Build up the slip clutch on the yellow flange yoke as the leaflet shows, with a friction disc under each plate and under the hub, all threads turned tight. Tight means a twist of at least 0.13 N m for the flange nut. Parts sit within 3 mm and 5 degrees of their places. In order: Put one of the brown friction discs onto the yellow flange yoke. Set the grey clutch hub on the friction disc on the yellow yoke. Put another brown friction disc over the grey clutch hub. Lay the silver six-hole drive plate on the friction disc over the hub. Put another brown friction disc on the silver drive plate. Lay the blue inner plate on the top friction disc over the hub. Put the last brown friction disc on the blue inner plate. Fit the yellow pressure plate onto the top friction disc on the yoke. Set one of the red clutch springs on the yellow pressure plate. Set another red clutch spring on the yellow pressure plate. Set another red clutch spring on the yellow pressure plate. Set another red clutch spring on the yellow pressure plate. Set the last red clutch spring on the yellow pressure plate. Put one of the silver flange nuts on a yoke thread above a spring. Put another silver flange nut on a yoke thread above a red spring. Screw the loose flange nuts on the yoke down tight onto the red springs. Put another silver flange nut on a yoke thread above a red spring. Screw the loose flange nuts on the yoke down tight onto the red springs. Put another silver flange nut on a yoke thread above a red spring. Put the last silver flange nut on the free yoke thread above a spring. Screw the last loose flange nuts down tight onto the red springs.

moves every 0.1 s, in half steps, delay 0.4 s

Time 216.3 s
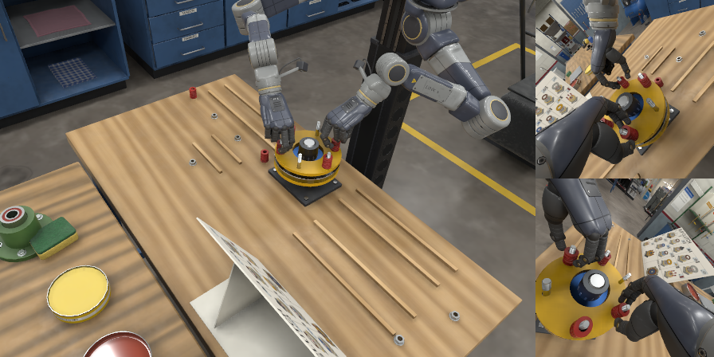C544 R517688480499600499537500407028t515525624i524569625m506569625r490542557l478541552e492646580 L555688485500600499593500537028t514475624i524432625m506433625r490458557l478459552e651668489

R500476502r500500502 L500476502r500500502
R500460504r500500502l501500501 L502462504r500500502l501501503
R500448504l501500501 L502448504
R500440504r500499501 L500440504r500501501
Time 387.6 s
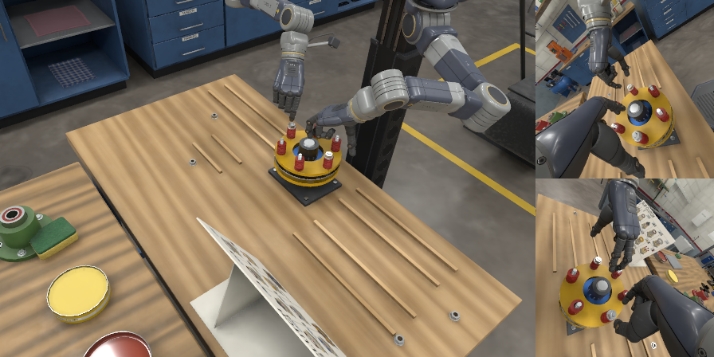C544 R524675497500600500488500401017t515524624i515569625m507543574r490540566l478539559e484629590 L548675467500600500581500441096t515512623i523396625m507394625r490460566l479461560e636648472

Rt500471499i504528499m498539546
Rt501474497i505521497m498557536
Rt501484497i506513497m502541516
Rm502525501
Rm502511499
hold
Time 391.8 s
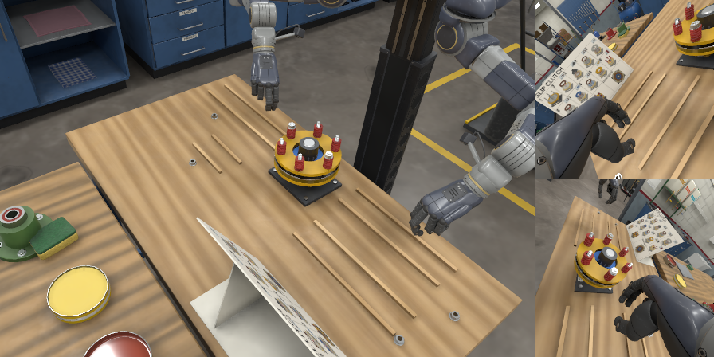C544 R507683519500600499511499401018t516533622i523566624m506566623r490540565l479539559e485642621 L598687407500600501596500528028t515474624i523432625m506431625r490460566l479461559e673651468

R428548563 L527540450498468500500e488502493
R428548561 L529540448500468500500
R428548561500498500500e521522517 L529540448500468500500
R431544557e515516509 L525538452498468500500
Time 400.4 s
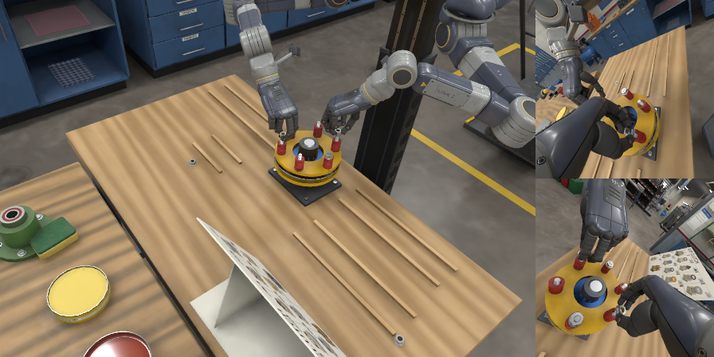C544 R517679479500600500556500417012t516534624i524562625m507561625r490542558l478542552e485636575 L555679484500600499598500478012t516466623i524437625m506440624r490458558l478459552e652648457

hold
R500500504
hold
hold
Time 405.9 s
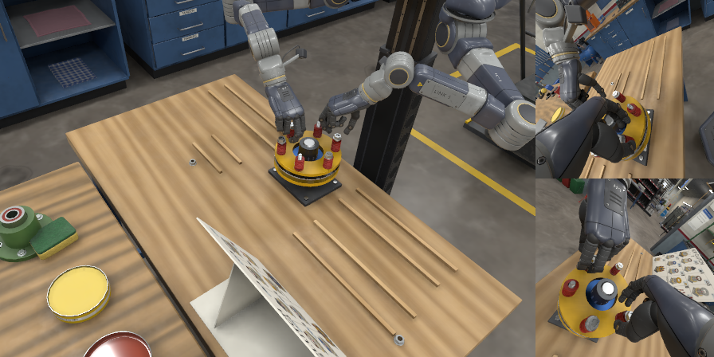C544 R522682484499600500556500417031t514523624i524569625m507569625r490541566l479539560e484637578 L556683491500600500598500478031t515476625i524430626m506430625r490460566l478461560e652651458

R578496521i499499500e496488506 L547496569
R560492562 L510496588
R517496577t509502500 L468500568e443490480
R467498542t508505500i500501500 L450500509e441488480
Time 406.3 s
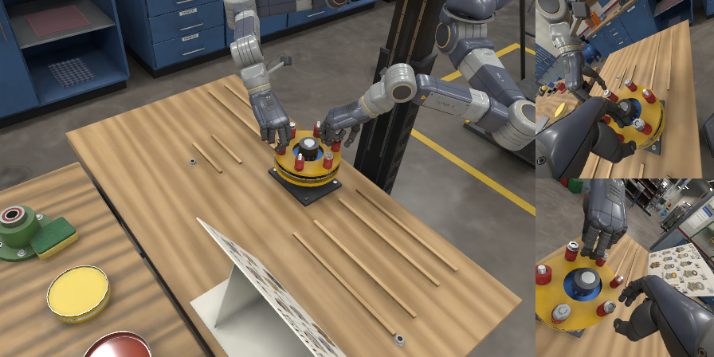C544 R514683474500600501556500417029t515525624i524569625m507569625r490541566l479539560e486638572 L556683477501600501598500479031t515476625i524431626m506431625r490460566l478461560e653650458

R425502483t502501500 L456500439e471494490
R438504442 L491502416e512504503
R482506431t499500500 L536502438e551506515
R538502464i499496499 L554502503e557506518
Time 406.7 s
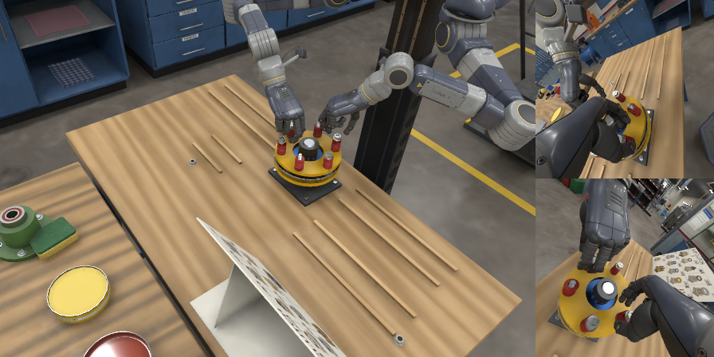C544 R521682485499600500556500417030t515524624i523569625m507569625r490541566l479539560e484636578 L554683491500600500598500478031t515476625i524431626m506430625r490460566l478461560e652651458

R578494521i500499500 L547498569
R560494562 L510496588
R517496575e482502557 L468500568
R465496542t507505500 L450500507
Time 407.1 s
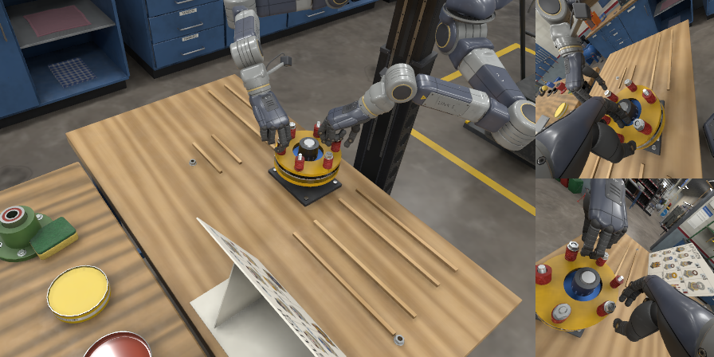C544 R512683475500600501556500417030t516524624i524570626m507569625r490541566l479539560e486638572 L554683478501600501598500478031t515477625i524431626m506431625r490460566l478461560e653650459

R425500483t502501500 L456500437
R440506444t500501500 L491502416
R482506433t499500500e520496443 L536502440e551504515
R536504464i499496499e514490461 L554502503e557504518
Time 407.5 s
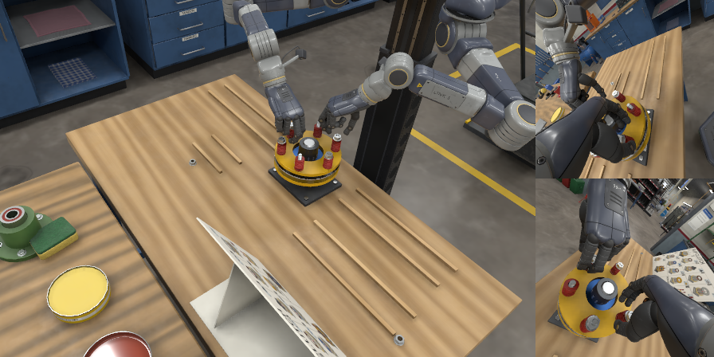C544 R521683485499600500556500417030t515524624i524569625m507569625r490541566l479539560e484637578 L554683491500600500598500478031t515476625i524431626m506430625r490460566l478461560e652651458

R578496521i500499500e498492502 L547498569e533504512
R562494562e486496537 L510496588e486500495
R517496575t508502500e482504555 L468500568e441496480
R465498542t506505500e488510539 L450500507e439494480
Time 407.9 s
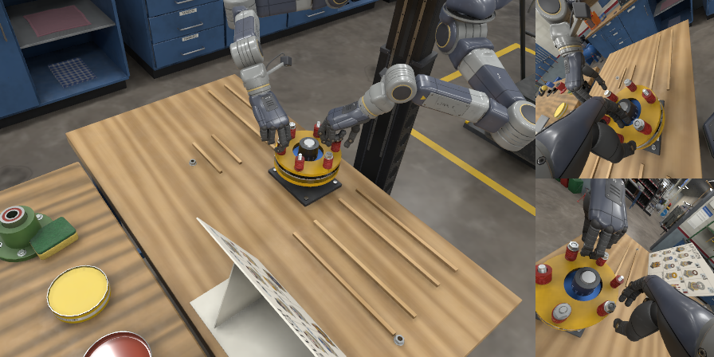C544 R512684475500600500556500417030t515525624i524570626m507569625r490541566l479539560e486638572 L554684478501600501598499478031t515477625i524431626m506431625r490460566l478461560e653651459

R425500483t501501500e504510494 L456500437e469494490
R443504456e510506469 L486502431
R498504472m498492498e507496478 L519502479
R532502494i498495499 L529502522
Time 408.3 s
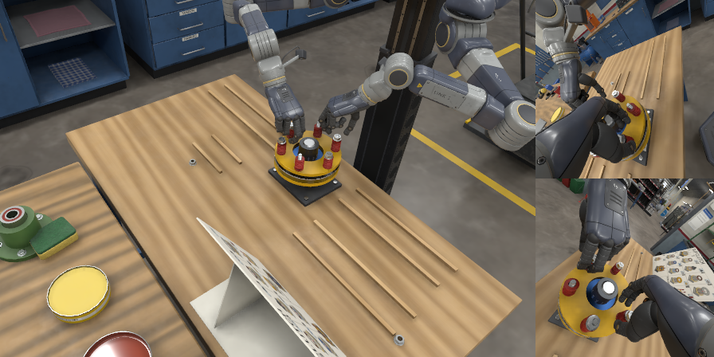C544 R521683485499600500556500417030t515524624i524569626m507569625r490541566l479539560e484636578 L554683491500600500598500478031t515476625i524431626m506430625r490460566l478461560e652651458

R526496506 L520496525
hold
R500498504 L502498504
Ri501500500
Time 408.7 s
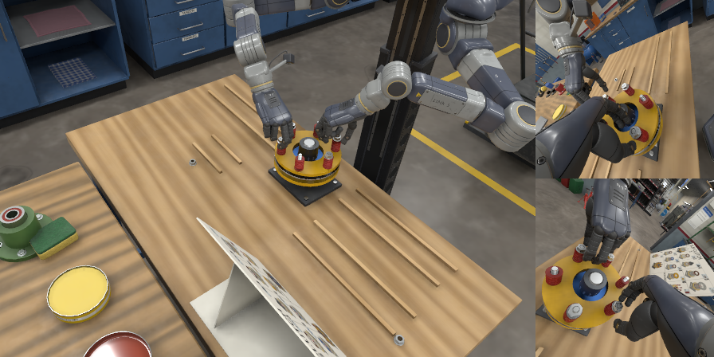C544 R515684479500600501556500417030t515524624i524570626m506569625r490541566l479539560e485637576 L554684482501600501598500478031t515476625i524431626m506431625r490460566l478461560e651651458

hold
hold
hold
hold
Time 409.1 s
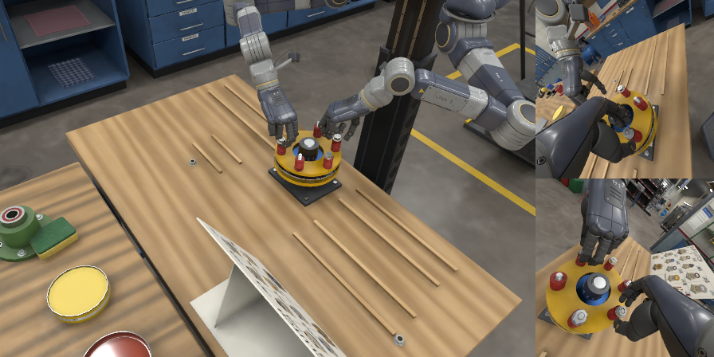C544 R517683480500600500556500417029t515524624i523569625m506569625r490541566l479539560e485637575 L555683485500600500598500478030t515476625i524431626m506431625r490460566l478461560e653651458

R502496504 L500500504
L500500504
R500498502
hold
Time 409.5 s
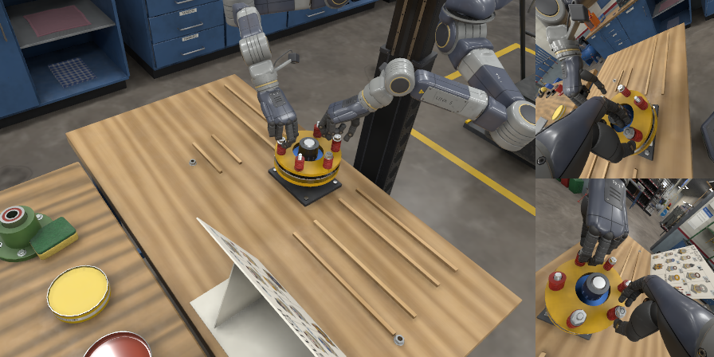C544 R517683479500600500556500417029t515524624i524569625m506569625r490541566l479539560e485637575 L555684484500600500598500478030t515476625i524431626m506431625r490460566l478461560e653651458

hold
R485498487 L501496478
R472500472498500498500 L501496458498500502500
R484500469 L512498465
R509500479500500500500 L523500490
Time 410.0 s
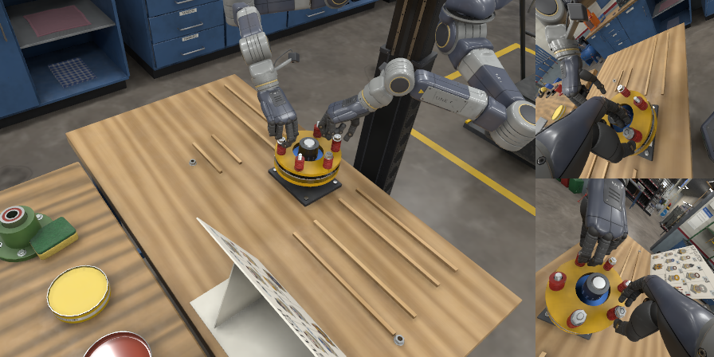C544 R517683480500600500556500417029t515524624i524569625m506569625r490541566l479539560e485637575 L555684485500600500598500478030t515476625i524431626m506431625r490460566l478461560e653651458

R547498513e498490500 L529498542e518500507
R569498550e488490527 L519498585e500496500
R537498570e483500549 L487502585
R494496565t510506500e485508551 L457500547i500505499
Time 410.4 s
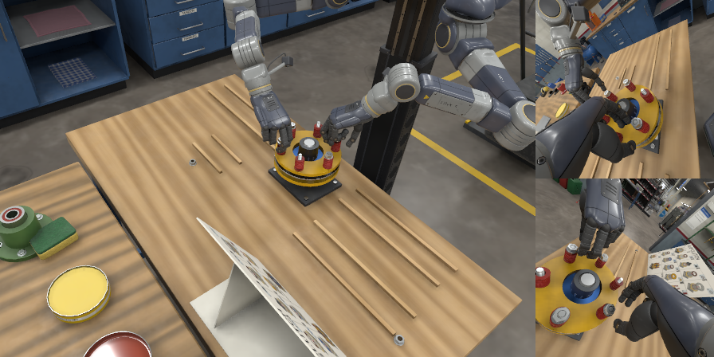C544 R514683474501600500556499417029t515524624i524569625m506569625r490541566l479539560e486638571 L557683478500600500598500478030t515476625i524431626m506431625r490460566l478461560e655652459

R443498514t503503500e495510520 L452498473
R423502461t500501500e508506473 L469500420
R454506435 L513502427i500499500
R508508441 L548504465
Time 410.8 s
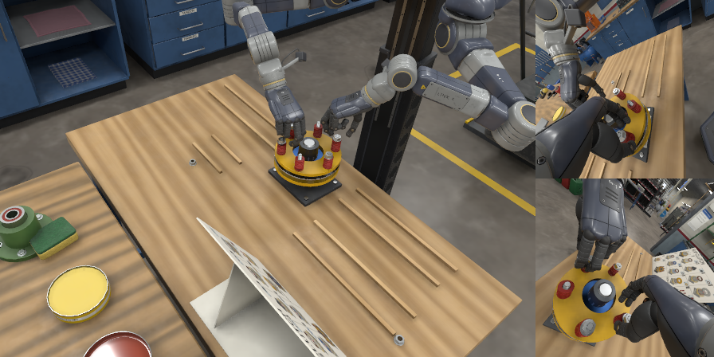C544 R522683481500600500556499417032t513522625i524569625m506569625r490541566l479539560e484637577 L557683489499600500598501479032t515476625i524430626m506429625r490460566l478461560e654651459

R561502490i499499500 L552500537
R577494543e491490521 L534496586e512500505
R539494570 L489498585i501503500
R494496567t511506500 L455500547i500505499
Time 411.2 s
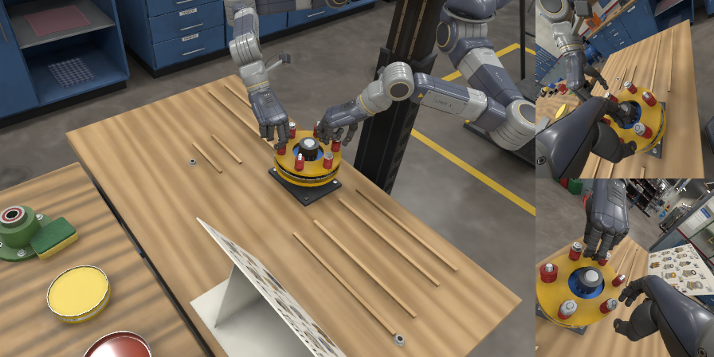C544 R512683478501600499556499417030t515525624i525570626m506570625r490541566l479539560e485638574 L553683479500600500598500479031t515477625i524431625m506431625r490460566l478461560e652651458

R441500514t504503500 L450500471
R423504459t501501500e508504473 L471502420
R454506433t499500500 L515502427i500499500
R508504439 L550502463t494495499
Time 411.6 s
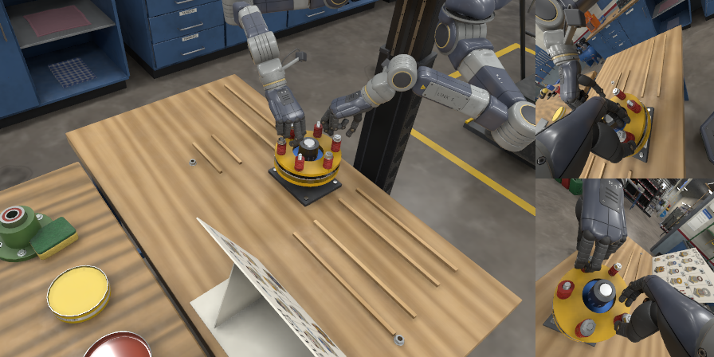C544 R522683483500600499556499417031t514523625i524569626m506569625r490541566l479539560e484636577 L556683490499600499598501478031t515476625i524430626m506430625r490460566l478461560e654652459

R561498490 L552500537t499498499e547504517
R577494545 L532496588e510496503
R537496572 L489498585t501500500i501503500
R494496567t512505501 L455498547i501505499
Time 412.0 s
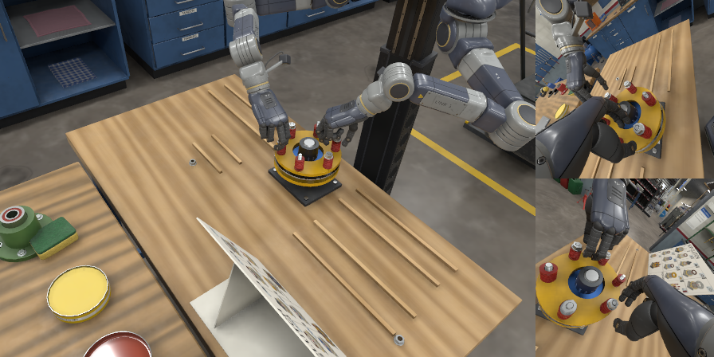C544 R512684475501600500556499417030t515525624i524570626m506569625r490541566l479539560e485638574 L554684478500600500598500479031t515476625i523431625m506431625r490460566l478461560e652651458

R441498514t504503500e495506518 L450498471i500502500
R423504459t501501500e508500471 L471502418
R453506431t499500500 L515502425
R508508439 L548502463t493496499
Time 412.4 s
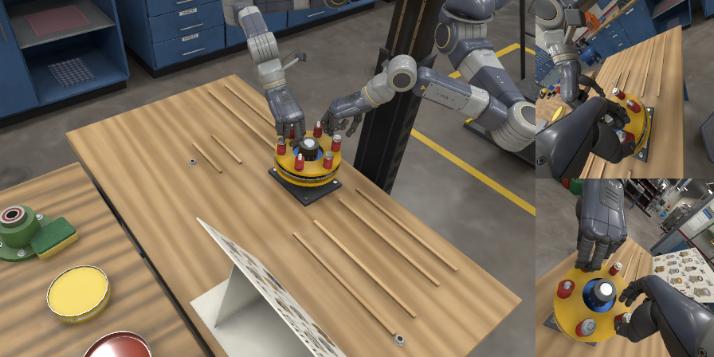C544 R521684484500600499556499417031t514523625i524570626m506569625r490541566l479539560e484637577 L556684490499600499598501478030t515475624i524430625m506430625r490460566l478461560e654652459

R559500490 L550500537t498499500i500499500
R577494545e491490521 L532496588e512500503
R539494572e483490545 L489498585
R494496567t511506500 L457500545i501505499
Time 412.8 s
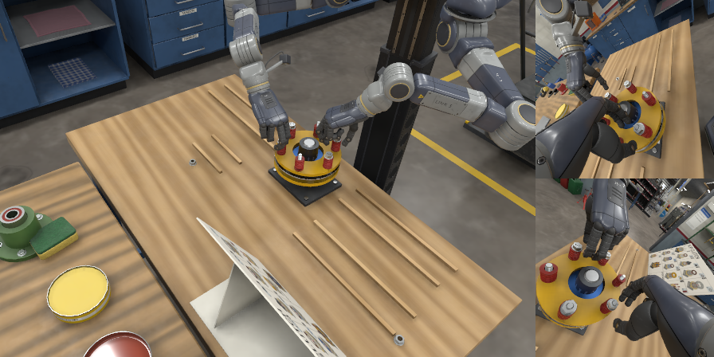C544 R513684475501600500556499417030t516524625i524570626m506569625r490541566l479539560e485638574 L554684478500600500598500479030t516476624i524431625m506431625r490460566l478461560e652651458

R441500514t503503500 L452500471i500501500
R423504459 L469502420
R453504431t499500500 L515502427
R508506439e518488443 L550502465t495495499
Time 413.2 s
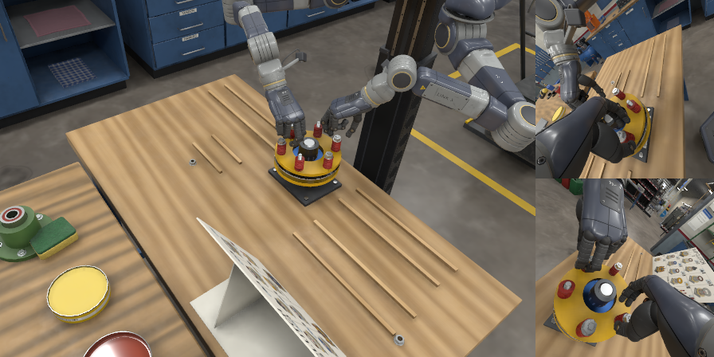C544 R522683484500600499556499417031t514523625i524570626m506569625r490541566l479539560e484636577 L556684490499600499598501478031t515476624i524430625m506430625r490460566l478461560e654652459

R561500490 L552498537t499498500e547504517
R577494545 L532496586e510498503
R537496572 L489498585e463492484
R492496567t511506500 L455500551i501506499m501504499e432492476
